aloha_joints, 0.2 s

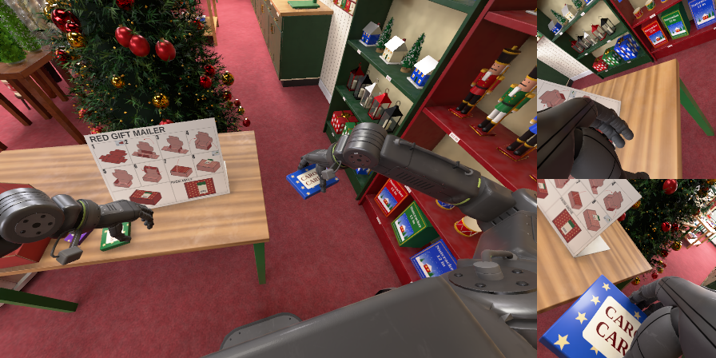R joints 29 67 -33 129 56 -70 35, 445 -237 239, -5 3 -100, 95 30 -4, 81, tips 13 -10 103, 18 87 105, 4 86 105, -10 86 103, -23 84 88. L joints 84 76 -99 125 83 -47 -10, 418 234 218, -2 10 -100, -54 84 9, 37, tips 13 -15 105, 18 -64 105, 3 -64 105, -10 -65 102, -23 -67 92. Torso joints 799. Base. Head -16 51. Camera 126 -18 684, 61 -17 -78, -27 -96 0
[1.473, 1.329, -1.730, 2.177, 1.456, -0.822, -0.174, 0.46, 0.013, -0.015, 0.105, 0.018, -0.064, 0.105, 0.003, -0.064, 0.105, -0.010, -0.065, 0.102, -0.023, -0.067, 0.092, 0.499, 1.170, -0.577, 2.259, 0.973, -1.222, 0.608, 1.00, 0.013, -0.010, 0.103, 0.018, 0.087, 0.105, 0.004, 0.086, 0.105, -0.010, 0.086, 0.103, -0.023, 0.084, 0.088, 0.799, 0.000, 0.000, 0.000, -0.273, 0.886]

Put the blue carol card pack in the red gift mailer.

[1.473, 1.327, -1.730, 2.176, 1.455, -0.822, -0.172, 0.46, 0.013, -0.014, 0.104, 0.018, -0.064, 0.105, 0.003, -0.064, 0.105, -0.010, -0.065, 0.102, -0.023, -0.067, 0.092, 0.499, 1.170, -0.577, 2.258, 0.975, -1.222, 0.607, 0.86, 0.013, 0.037, 0.103, 0.017, 0.062, 0.108, 0.003, 0.071, 0.105, -0.010, 0.078, 0.104, -0.023, 0.084, 0.088, 0.799, 0.002, 0.038, -0.071, -0.275, 0.885]
